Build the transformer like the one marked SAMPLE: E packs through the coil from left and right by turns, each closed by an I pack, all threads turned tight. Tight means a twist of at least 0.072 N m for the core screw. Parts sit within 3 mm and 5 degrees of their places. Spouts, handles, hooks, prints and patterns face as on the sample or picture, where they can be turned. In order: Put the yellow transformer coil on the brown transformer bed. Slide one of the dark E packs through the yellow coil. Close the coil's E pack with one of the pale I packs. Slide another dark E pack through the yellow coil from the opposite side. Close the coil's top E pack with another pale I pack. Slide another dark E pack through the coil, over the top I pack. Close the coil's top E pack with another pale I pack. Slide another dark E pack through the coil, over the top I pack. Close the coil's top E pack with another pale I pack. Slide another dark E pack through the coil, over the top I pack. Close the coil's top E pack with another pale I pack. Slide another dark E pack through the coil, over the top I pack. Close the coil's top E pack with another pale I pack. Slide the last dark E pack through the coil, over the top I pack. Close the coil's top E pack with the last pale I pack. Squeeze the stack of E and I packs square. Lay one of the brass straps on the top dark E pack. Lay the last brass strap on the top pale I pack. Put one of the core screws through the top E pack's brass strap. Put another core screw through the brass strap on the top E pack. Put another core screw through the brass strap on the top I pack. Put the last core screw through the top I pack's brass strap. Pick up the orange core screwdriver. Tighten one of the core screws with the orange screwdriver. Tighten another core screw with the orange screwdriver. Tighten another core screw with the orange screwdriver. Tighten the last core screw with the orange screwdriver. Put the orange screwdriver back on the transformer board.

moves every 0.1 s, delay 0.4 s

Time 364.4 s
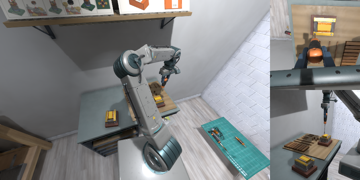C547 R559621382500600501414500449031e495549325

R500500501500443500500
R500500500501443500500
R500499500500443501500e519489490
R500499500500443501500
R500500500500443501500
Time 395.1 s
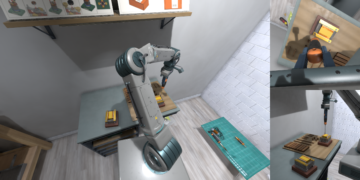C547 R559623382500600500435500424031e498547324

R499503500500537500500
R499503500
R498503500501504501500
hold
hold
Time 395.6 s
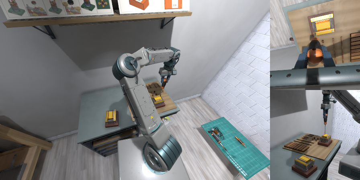C547 R559623383500600500400500491031e491555329

R499500501
R499497500500497501500
R499497500500479501500e505491495
R499498500501458501500
R500500500500446501500
R500500500500443500500e517479487
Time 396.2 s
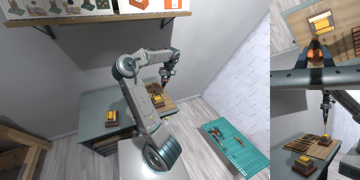C547 R559623383501600500400501494031e491555329

R501499500500443500500
R501499500501443500500
R501499501501443500500
R501500501501443500500e520483488
R500500501501443500500
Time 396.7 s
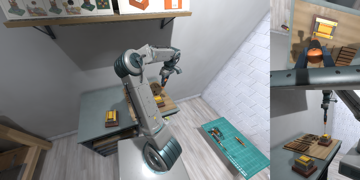C547 R559622382499600500426499433031e496548324

R498500500501443501500
R498499500501443502500
R500499500500443502500e520490492
R499499501501443502500
R498500501501443502500
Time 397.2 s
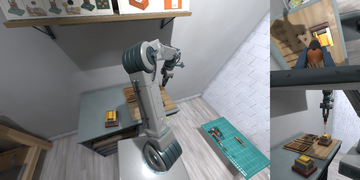C547 R559622382500600500525500403031e509537316

R498500500501443502500
R498500500501443502500
R498500500500443503500e515495495
R499500499500443502500
R501500500500443500500
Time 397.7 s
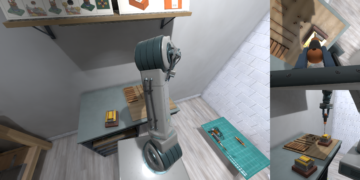C547 R560622382500600500591500459031e516533313

R500499500500443499500
R500499500500443499500
R500500500500443500500
R501500500500443500500e508498497
R502500500501447500500
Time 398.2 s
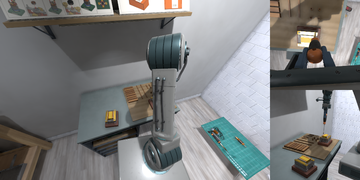C547 R559622382498600500578501563031e525530310

R500502500501465500500
R500504499500489500500
R500504500500519500500
R500502500500542500500
R499502500499554500500
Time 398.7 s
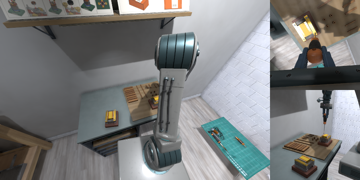C547 R560622382499600500494500600031e530529308

R499502501499557500500e486504506
R499503501500558500500
R499503500500558500500
R500503500500558499500
R501503501500558499500
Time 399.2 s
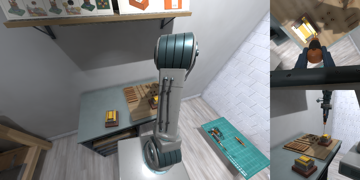C547 R559623382499600499543501590031e527530310

R501503501500558499500e483506506
R501503501500558499500
R501503500500558498500
R501503500499554498500
R502503500499536498500
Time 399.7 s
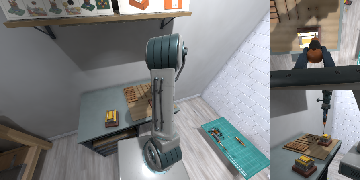C547 R559623382497600500599503513031e521532312

R503503500499516498500
hold
R503503499
hold
R502498499
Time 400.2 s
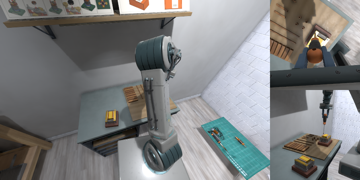C547 R559623383496600501579504439031e516534314

R501488500500500499500e497498496
R501483500500496500500
R500486500500489500500
R501495500499484499500
R502499500499482499500
R502501500500485499500
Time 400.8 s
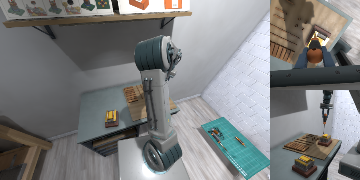C547 R559620382497600501578503438031e515533313

R502501500500489499500
R501500499500482499500
R500500500500466500500
R500500500500454500500e511496496
R501500500500449500500
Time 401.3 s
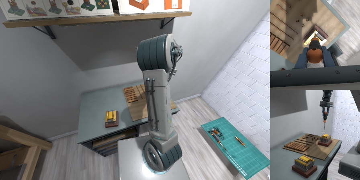C547 R559618382498600500591502458031e517532312

R500500500500448500500
R500499500500447501500
R500499500500447501500
R500499500500447500500e508498496
R499500500501448500500
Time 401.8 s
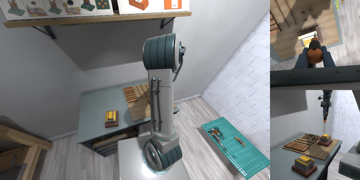C547 R560619382499600500599501517031e521531310

R499500500501448500500
R501500500501447500500
R501500500500447500500
R500499500500447500500
R499499500500448500500e505499498
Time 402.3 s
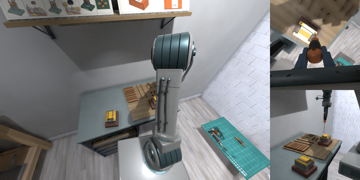C547 R560618382499600499546501589031e527529308

R500499500501458500500
R499500500500478500500
hold
R500500500500500500500
hold
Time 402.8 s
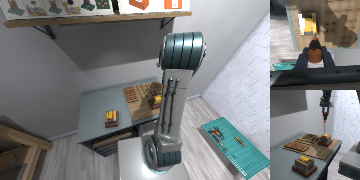C547 R560618382500600500451500587031e532528306

R501500500
R501502500
R502505502
R502506502499499500500
R502506502
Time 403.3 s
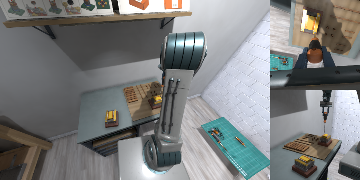C547 R560618382500600500441500581031e532528306

hold
R500501501
hold
hold
hold
